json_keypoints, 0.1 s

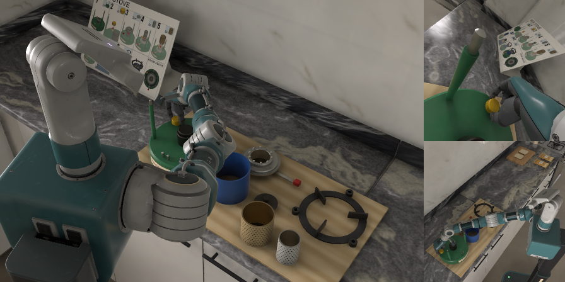R 723 80 86, 0 0 -100, 71 71 0, 12, tips 4 27 124, 22 63 125, 7 45 69, -10 42 62, -21 41 56. Base. Camera -463 -373 1150, 71 20 -68, 26 -96 0
{"arm": {"points": [723.1, 79.2, 205.7, 711.5, 68.1, 85.7, 734.3, 91.0, 85.7], "thumb": [3.7, 26.7, 124.4], "index": [22.5, 63.3, 125.3], "middle": [6.6, 44.7, 69.4], "ring": [-9.7, 42.1, 61.7], "little": [-21.0, 40.6, 56.0]}, "base": [0.0, 0.0, 0.000]}

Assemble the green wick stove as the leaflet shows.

{"arm": {"points": [723.6, 79.3, 206.5, 716.4, 71.7, 86.5, 730.7, 85.7, 86.5], "thumb": [17.7, 39.2, 121.4], "index": [17.8, 53.4, 121.9], "middle": [6.6, 44.7, 68.6], "ring": [-9.7, 42.0, 61.4], "little": [-21.0, 40.6, 55.6]}}
